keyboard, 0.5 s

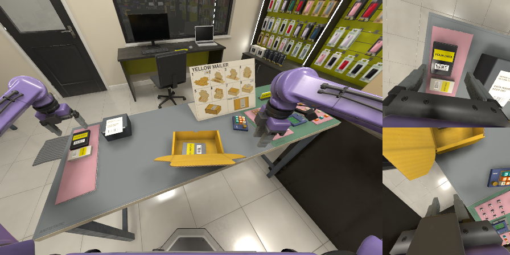R 252 365 294, 0 100 0, 4 0 100, 36. L -554 431 408, -1 100 6, 91 -1 41, 94. Base. Head 0 46. Camera 528, 0 72 70, 100 0 0

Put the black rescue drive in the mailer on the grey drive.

L> a4 f1 w1
